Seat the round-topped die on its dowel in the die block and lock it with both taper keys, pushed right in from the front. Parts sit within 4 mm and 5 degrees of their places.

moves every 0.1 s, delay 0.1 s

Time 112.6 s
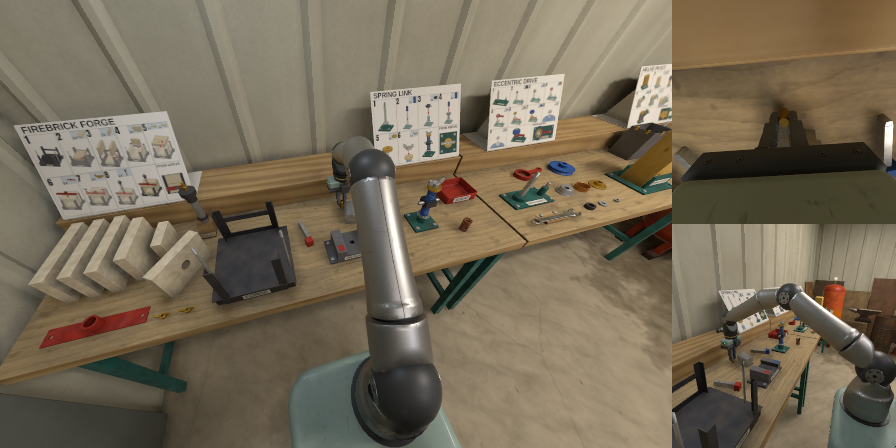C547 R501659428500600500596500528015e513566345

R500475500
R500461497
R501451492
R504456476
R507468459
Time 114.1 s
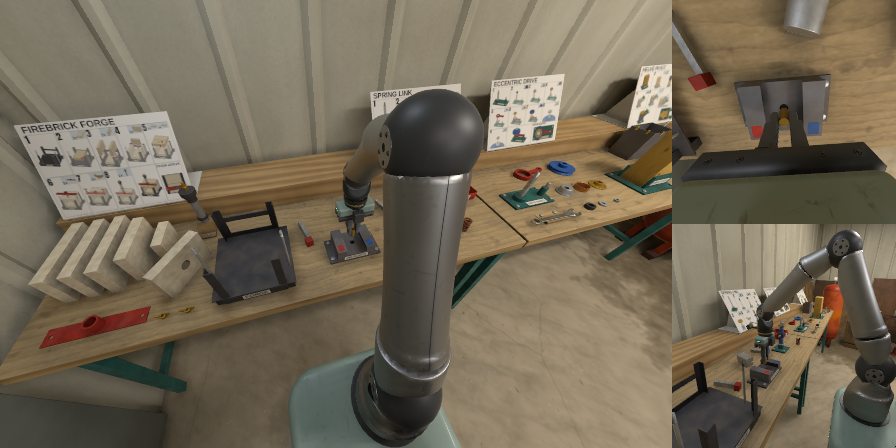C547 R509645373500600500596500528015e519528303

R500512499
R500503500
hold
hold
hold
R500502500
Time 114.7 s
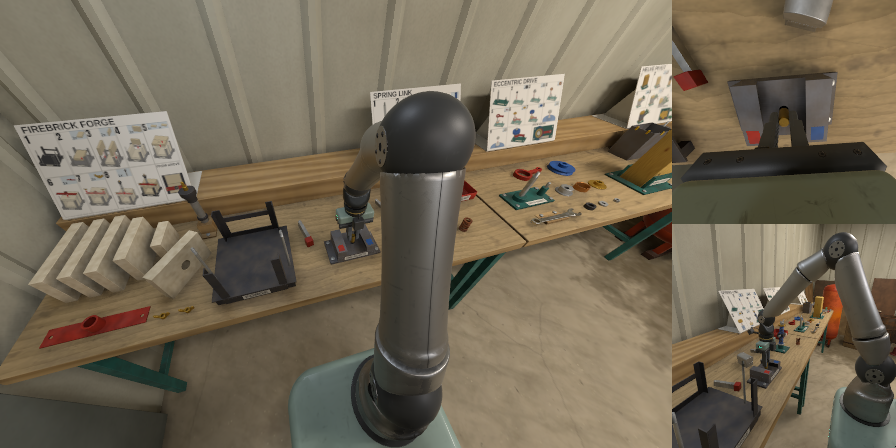C547 R510649372500600500596500528015e519529306

R500505501
R500506501
R500505500
R500505500
R500506500
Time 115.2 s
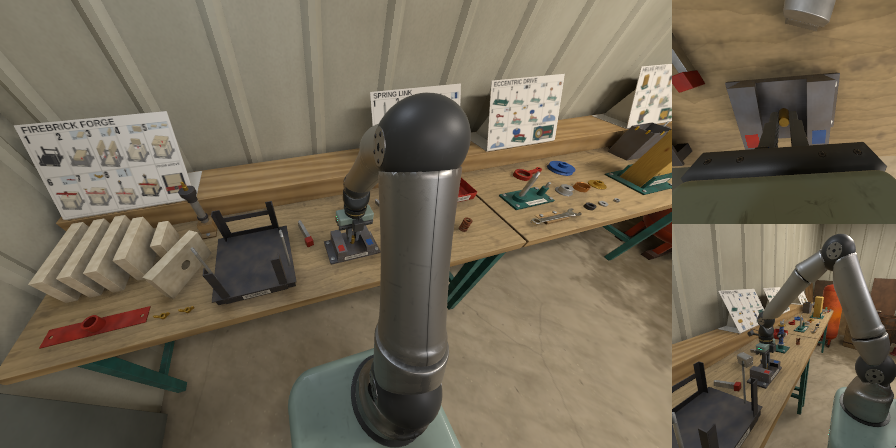C547 R509651372500600500596500528015e519530307

R500506500
R500505500
R500505501
R500503501
R500500500
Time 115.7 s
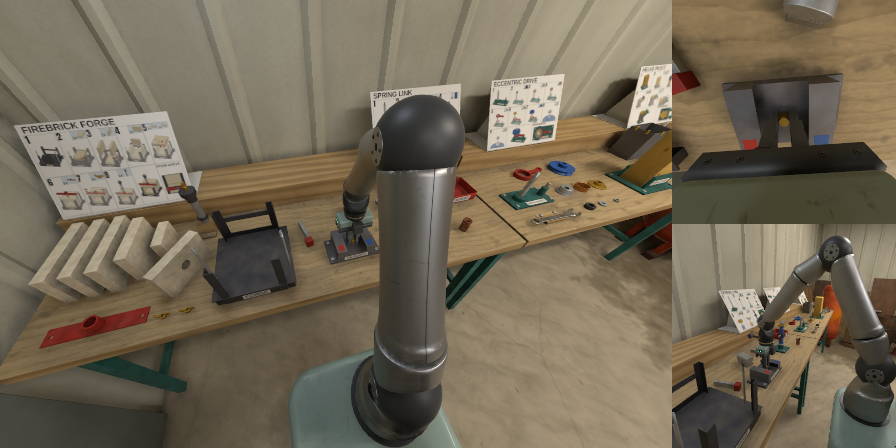C547 R509654372500600500596500528015e518531309

hold
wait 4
R500500501500500500515
hold
hold
hold
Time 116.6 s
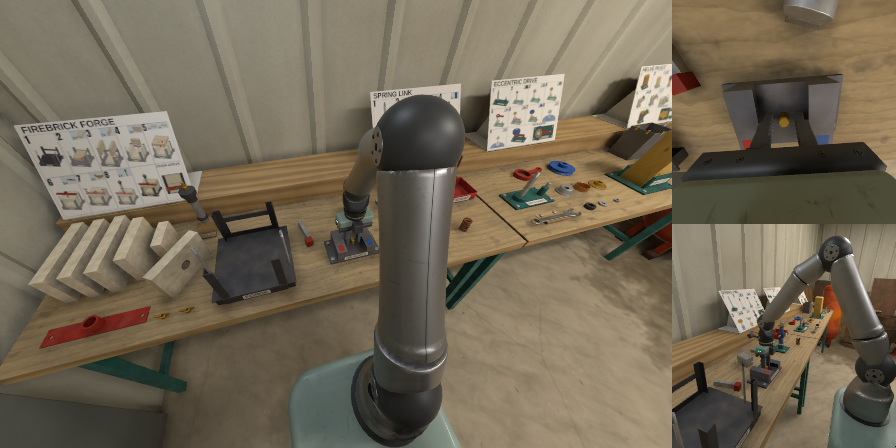C547 R509654372500600500596500528030e518531309

R500498500
R500485501500501499500
R500470505
R500462521501504500500
R500464538500508500500
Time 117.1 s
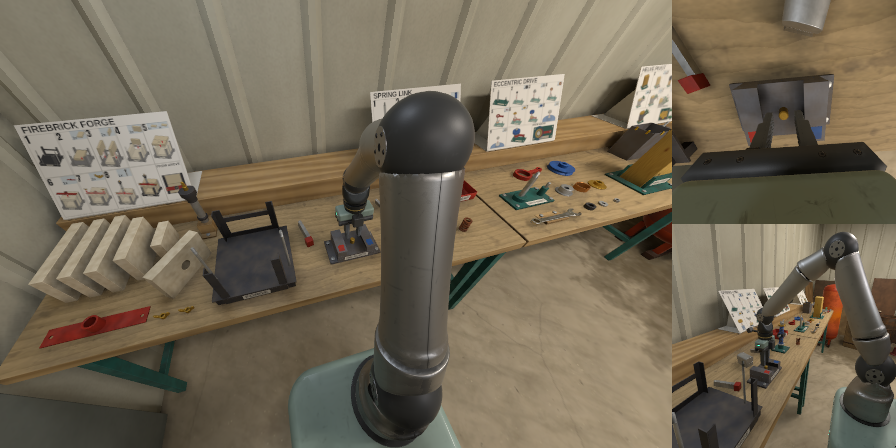C547 R509643377500600501597499525030e519529305

R500479552499511500500
R500497559500512500521
R501511560500512500500
R500517554500511500528
R500521538501508500500
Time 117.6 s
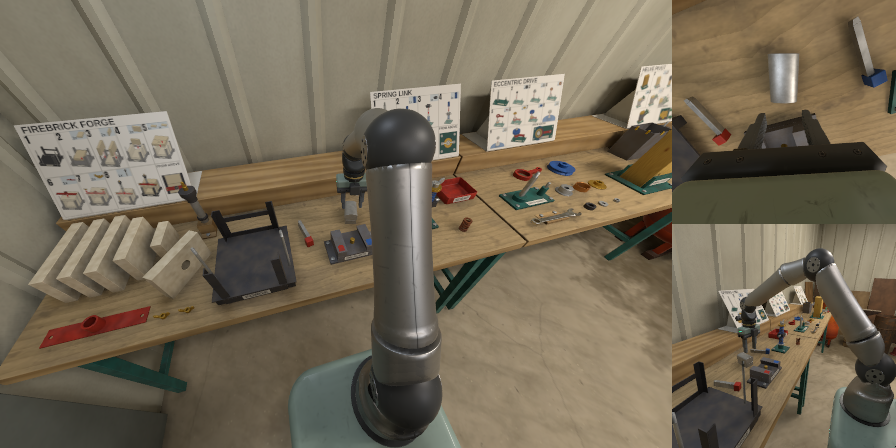C547 R510640404501600499600500506065e517539321

R500520521501504500500
R500513509501502500500
hold
hold
hold
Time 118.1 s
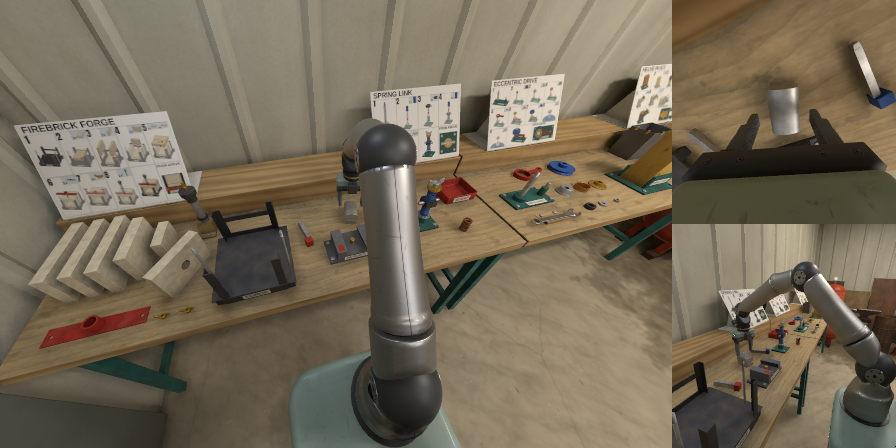C547 R509646412500600500600500499072e515548331

R500511499500500500497
R500521499
R500523500
R500518500
R500510500
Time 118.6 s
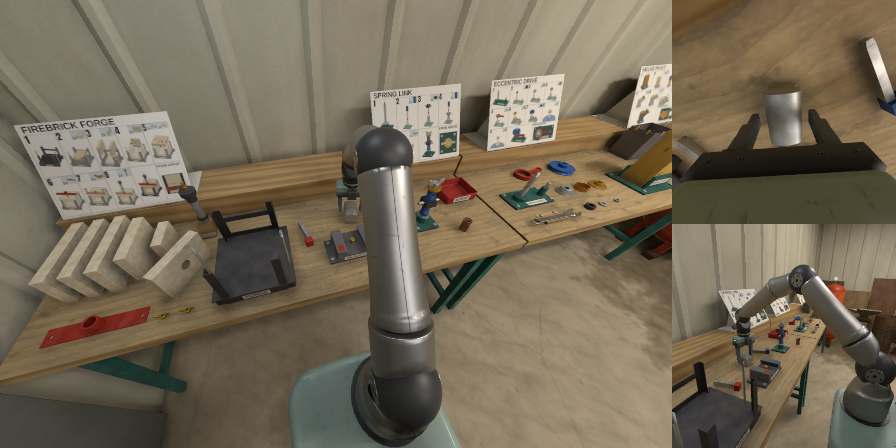C547 R509654412500600500600500499069e515550333

hold
R500500499500500500497
R500500500500500500460
R500500500500500500460
R500500500500500500490
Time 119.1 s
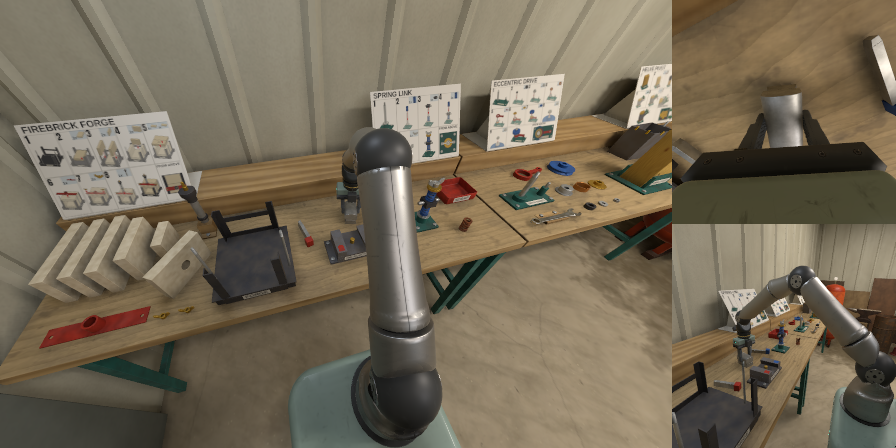C547 R510656412500600500600500499050e515551334

R500500500500500500490
R500498500500500500490
R500487499500499500500
R500473495
R500459486500497500500
R500451474501495500500
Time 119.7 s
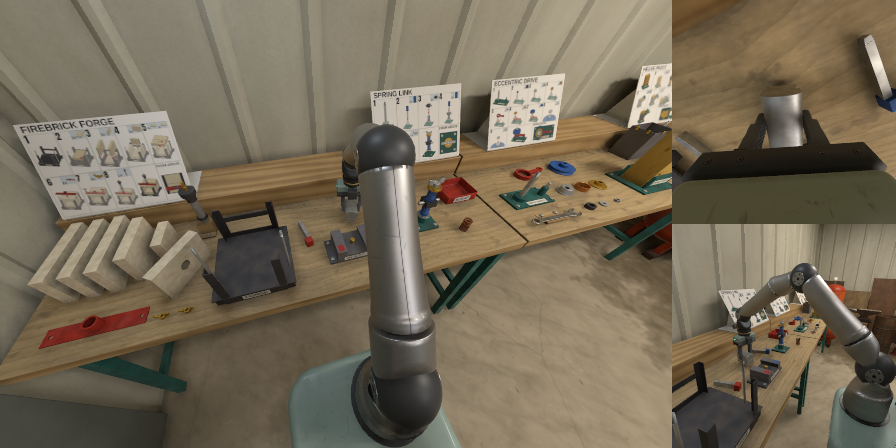C547 R510650410500600500600500501050e515549332

R499458463501493500500
R499470456500491500500
R499481452499490500500
R500487451500490500500
R500496453500491500500
